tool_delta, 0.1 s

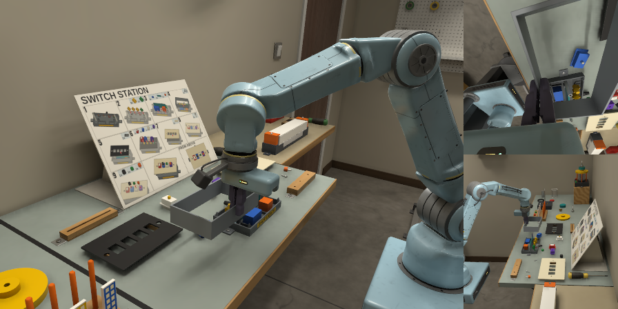R 26 331 602, 0 100 -1, -83 0 56, 2. Camera 437, 2 34 94, 100 -5 0

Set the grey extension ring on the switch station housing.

R452502493500500499498
